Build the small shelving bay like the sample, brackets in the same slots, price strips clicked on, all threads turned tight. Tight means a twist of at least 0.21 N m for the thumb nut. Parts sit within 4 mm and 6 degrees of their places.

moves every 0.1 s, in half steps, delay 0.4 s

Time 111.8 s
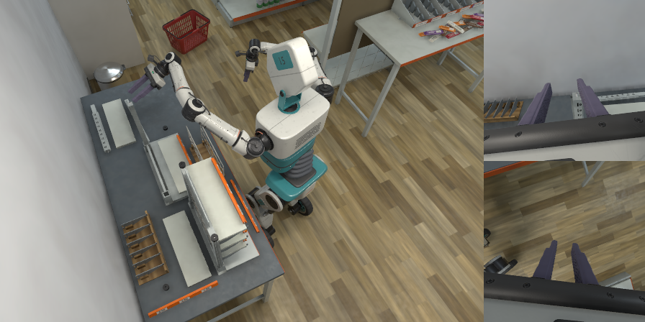C557 R499876642481598510504490599030e585822631 L362808540422547458452500588054e444785500

L499500497 B511500562
L499500497500498500500 B512500567
R498500499 B514501571
B514501574
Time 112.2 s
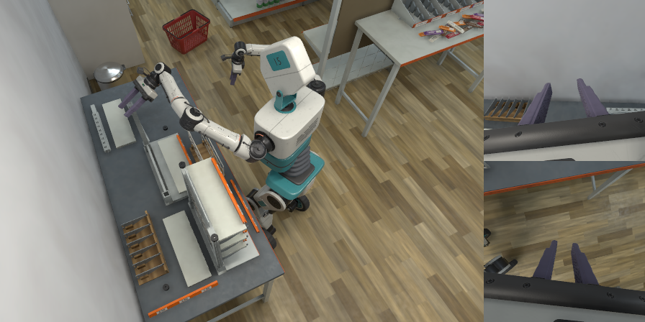C557 R477876635480598508490490599030e564822635 L356808514429547448441500580054e443785486

R498500499 B514501576
B515501579
B515501581
B515501583
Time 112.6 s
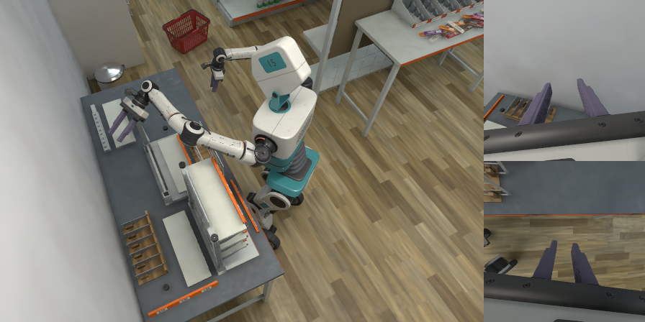C557 R452876621479598504473490596030e534822637 L354808481440547435427500568054e445785466

L501500498 B516501583
B516501583
B515502582
B515502581
